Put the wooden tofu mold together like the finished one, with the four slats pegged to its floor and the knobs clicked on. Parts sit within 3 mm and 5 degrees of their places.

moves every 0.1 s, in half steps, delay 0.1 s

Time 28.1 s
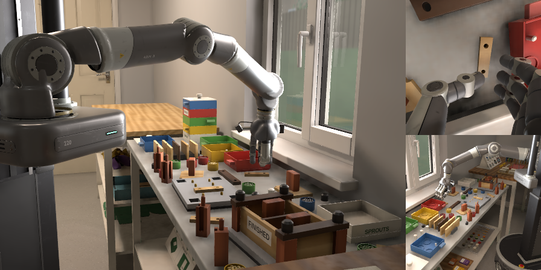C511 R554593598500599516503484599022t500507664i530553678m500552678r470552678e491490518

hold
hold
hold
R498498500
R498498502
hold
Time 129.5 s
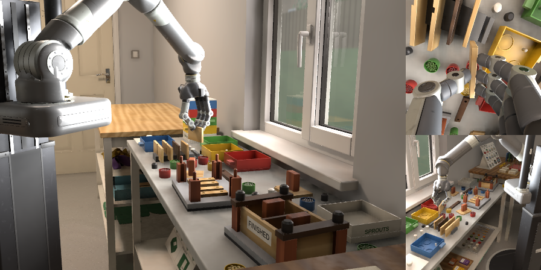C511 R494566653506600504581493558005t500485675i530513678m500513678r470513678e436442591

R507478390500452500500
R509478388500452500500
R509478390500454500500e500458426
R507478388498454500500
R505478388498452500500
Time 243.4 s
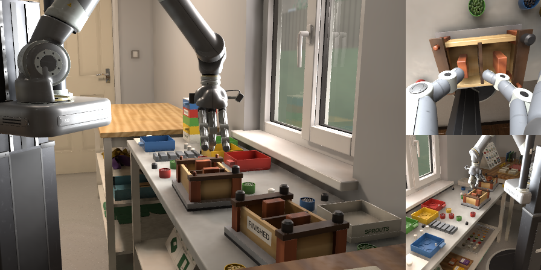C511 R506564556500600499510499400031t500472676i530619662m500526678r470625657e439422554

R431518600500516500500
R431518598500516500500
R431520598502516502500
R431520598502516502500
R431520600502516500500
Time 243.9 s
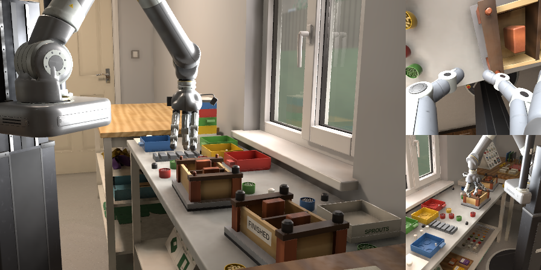C511 R485570586500600499492499400032t500471676i530619662m500527678r470625657e429422567

R429518600500516500500
R429518600500516500500
R433520600502516500500
R433520598502516500500
R436522594502516500500e470524546
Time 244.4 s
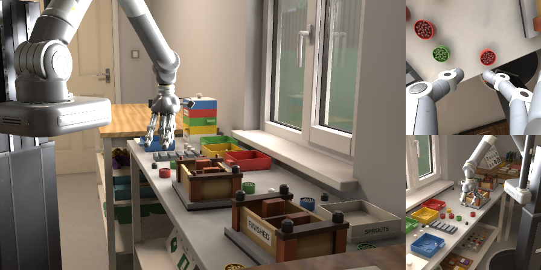C511 R466575614500600499476499403032t500471676i530619662m500527678r470625657e419425581

R444540582502514500500e484532548
R456556566502510500500e496540552
R474556536
R490544512
R500524500
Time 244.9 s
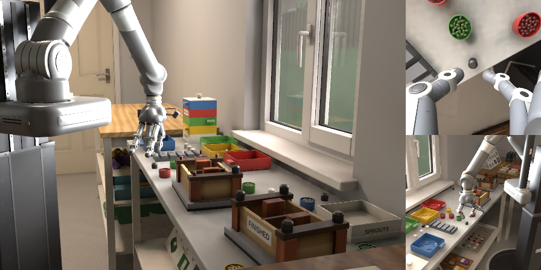C511 R454587631500600499467499405032t500471676i530619662m500527678r470625657e414434595

hold
hold
R498500500
hold
hold
R500512498
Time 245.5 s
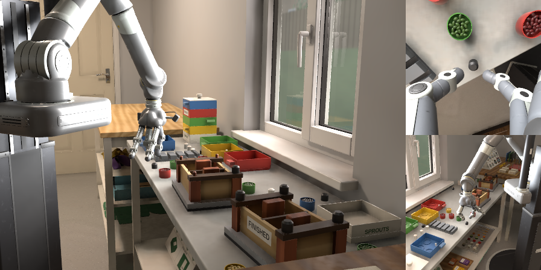C511 R454589631500600499468500405032t500471676i530619662m500527678r470625657e415436596

R500526498
R500536500
R500538500
R500530498
R500520498500502500500
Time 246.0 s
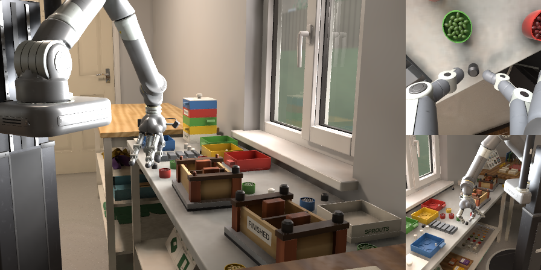C511 R454596631500600499468499405032t500471676i530619662m500527678r470625657e418441600

R500510500
hold
hold
Rt500504500m500496500
Rm500495500
Rt500505500m500495500
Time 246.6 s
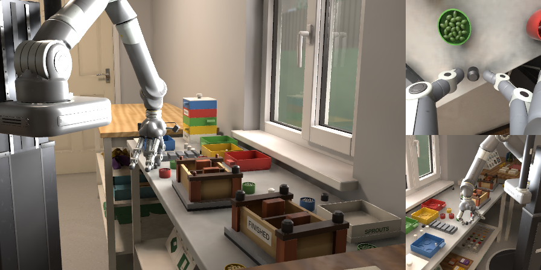C511 R454599631500600499467499406030t500472676i530619662m500526678r470625657e419443601

Rt500505500m500495500
Rt500505500m500495500
Rt500505500m500495500
Rt500503499m500495498
Rt500509496i500503498m500484493r500497503
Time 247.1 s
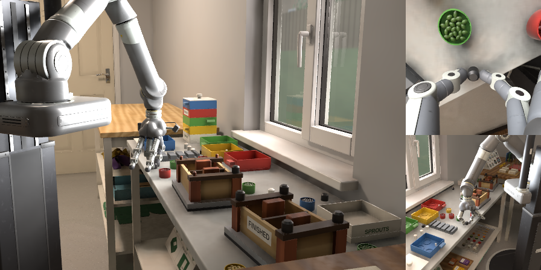C511 R454599631500600499467499406019t500478676i530619662m500520679r470625657e419443601

Rt500516493i500499501m500474488r500493506
Rt500518492i500495504m500472487r500491508
Rt500518493i500492506r500492506
Ri500492506r500492506
Ri500494504r500494505
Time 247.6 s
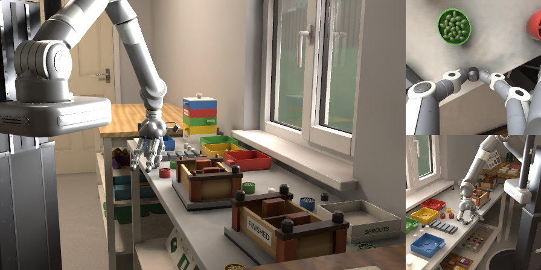C511 R454599631500600499467499406015t500479675i530614666m500518677r470613667e419443601

Ri500494504
hold
R500498500i500495503r500498501
R500482500r500496502
R502460496r500495503
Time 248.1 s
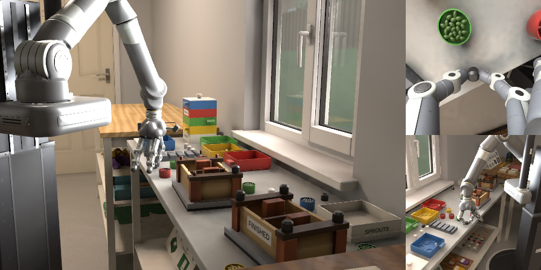C511 R454599631500600499467499406015t500479675i530606672m500518677r470607670e419443601

R508438480500498500500i500497501r500495503
R516428462500494502500i500497501r500495503
R530434438500484502500i500497502r500497501
R540448416498474500500i500495502
R544456406498472500500i500496502r500498500
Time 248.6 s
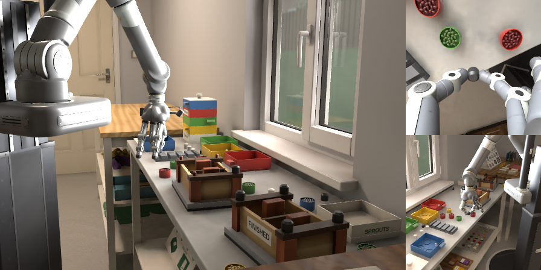C511 R459582620500600500475500403015t500479675i530601674m500518677r470600674e417431589

R544458406500474502500i500498501r500496502
R542460406500474502500i500497501r500495502
R542460406498474502500
R544460404498476500500
R546458404498476500500
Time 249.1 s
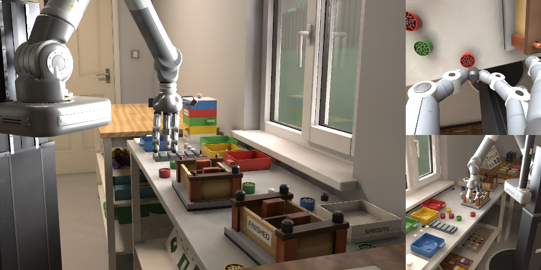C511 R470572597499600500499500400015t500479675i530595676m500518677r470595676e423421570

R544460404498472502500
R542468410498472502500
R534498430498480500500
R524528452498490500500
R512540476
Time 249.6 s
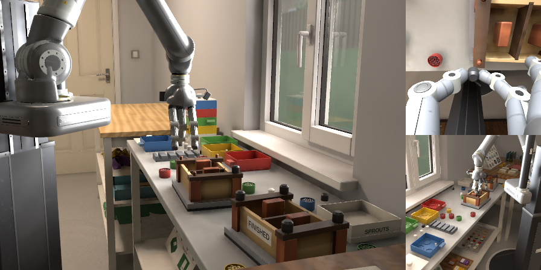C511 R482565572499600499523499403015t500479675i530595676m500518677r470595676e426416555

R504534492
R498518500
hold
R500500500
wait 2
R500502500
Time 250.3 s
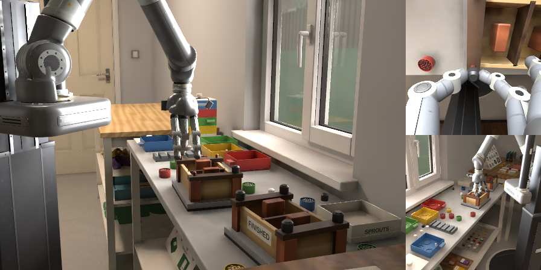C511 R483571570499600498523499403015t500479675i530595676m500518677r470595676e431419557

R500506498502500502500
R500508498
R500508500
R500508500
R500508500
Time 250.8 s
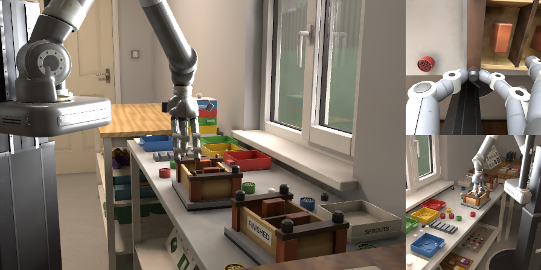C511 R483573570498600499523500403015t500479675i530595676m500518677r470595676e433420557

R500508500
R500508500
R500510500
R500510500
hold
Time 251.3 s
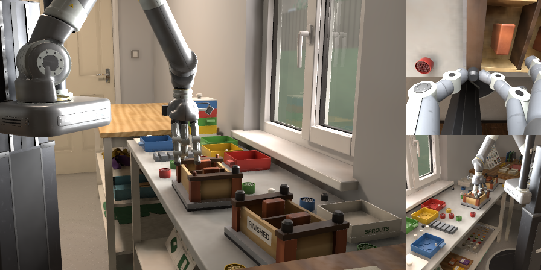C511 R483575570498600499523500403015t500479675i530595676m500518677r470595676e435421558

hold
R500500500
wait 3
Rt500515494m500476490
Rt500506498m500490497
Rt500499500m500501500
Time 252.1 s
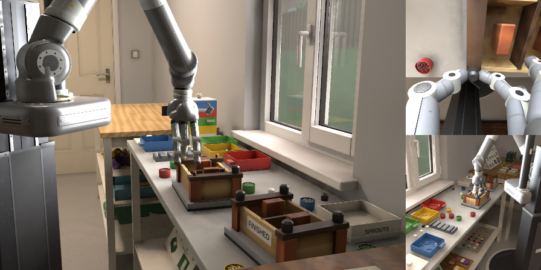C511 R483575570498600499523500403016t500479675i530595676m500518677r470595676e435421558

Rt500498500m500502500
Rt500497500m500502500
Rt500496500m500503500
Rt500495500i500512494m500505500r500512494
Ri500517491r500520489
Ri500517490r500520488
